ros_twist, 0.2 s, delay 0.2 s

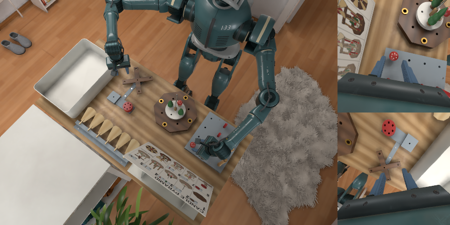R 445 -343 1010, -1 0 -100, 59 -81 -1, 46. L 595 179 910, -7 -50 -87, -99 14 0, 44. Base. Camera 889 176 2078, -31 -17 -94, -47 89 -1

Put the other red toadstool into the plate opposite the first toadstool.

right_twist: {linear: {x: 0.000, y: 0.000, z: 0.000}, angular: {x: 0.00, y: 0.00, z: 0.00}}
right_gripper: {position: 0.046}
left_twist: {linear: {x: -0.006, y: -0.045, z: -0.080}, angular: {x: 0.00, y: 0.00, z: 0.00}}
left_gripper: {position: 0.044}
cmd_vel: {linear: {x: 0.000, y: 0.000}, angular: {z: 0.00}}
